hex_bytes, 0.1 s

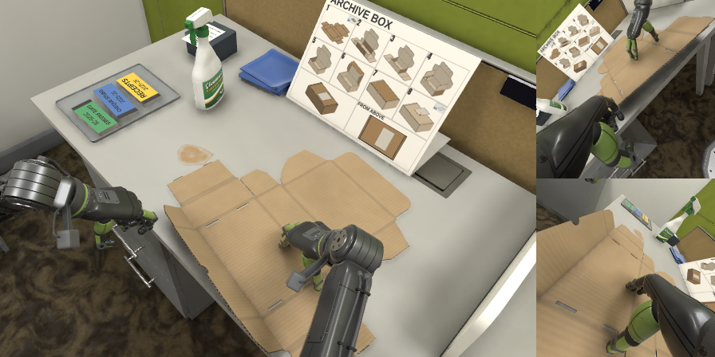R 72 765 430, 0 100 3, -54 -3 84, 96, tips 14 -10 123, 21 105 125, 5 108 125, -13 107 122, -28 104 102. L -261 695 443, -6 100 -3, -86 -6 -51, 24, tips 16 -20 110, 16 -73 110, 6 -44 71, -10 -40 63, -21 -39 57. Base. Camera 781, 1 76 65, 100 -1 0

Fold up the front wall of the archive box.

7FC7FB8038008008001978008008008008008007F37F47F88008008008008008007FE806802800800800BFE7FB8307FC7F67CA80080080081F8018008137FC800816800800800
